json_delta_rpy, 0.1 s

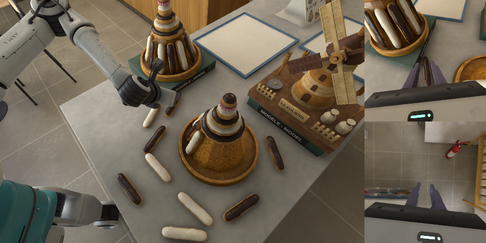R 503 -364 315, 13 -22 -97, -87 -50 0, 32. L 474 459 68, 30 58 -76, 89 -45 1, 37. Base. Camera 514 -5 608, -1 54 -84, 100 -5 -5

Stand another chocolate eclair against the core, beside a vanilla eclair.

{"left": {"position": {"x": 0.3, "y": 0.7, "z": -0.8}, "rotation": {"roll": 0.4, "pitch": -0.2, "yaw": -0.3}}}
